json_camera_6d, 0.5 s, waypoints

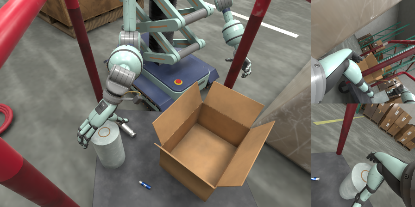R -169 108 658, 2 69 73, -79 46 -41, 96, tips 15 -35 108, 21 128 109, 4 129 110, -12 129 106. L 419 -196 977, -80 30 -52, -57 -64 51, 96, tips 15 12 123, 21 -106 124, 4 -106 125, -13 -107 122. Camera 935, 1 -66 -75
{"right": {"position": [-0.169, 0.108, 0.658], "rotation": [0.616, 0.562, -0.552, -0.787, 0.460, -0.411], "gripper": 0.096, "thumb": [0.015, -0.035, 0.108], "index": [0.021, 0.128, 0.109], "middle": [0.004, 0.129, 0.110], "ring": [-0.012, 0.129, 0.106]}, "left": {"position": [0.419, -0.196, 0.977], "rotation": [0.174, -0.706, -0.687, -0.573, -0.640, 0.512], "gripper": 0.096, "thumb": [0.015, 0.012, 0.123], "index": [0.021, -0.106, 0.124], "middle": [0.004, -0.106, 0.125], "ring": [-0.013, -0.107, 0.122]}}

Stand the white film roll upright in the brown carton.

{"right": {"position": [-0.181, 0.097, 0.659], "rotation": [0.551, 0.633, -0.543, -0.834, 0.408, -0.371], "gripper": 0.096, "thumb": [0.014, -0.035, 0.107], "index": [0.021, 0.128, 0.109], "middle": [0.004, 0.129, 0.110], "ring": [-0.013, 0.128, 0.107]}, "left": {"position": [0.419, -0.196, 0.977], "rotation": [0.173, -0.706, -0.687, -0.573, -0.639, 0.512], "gripper": 0.096, "thumb": [0.015, 0.012, 0.123], "index": [0.021, -0.106, 0.124], "middle": [0.004, -0.106, 0.125], "ring": [-0.013, -0.107, 0.122]}}
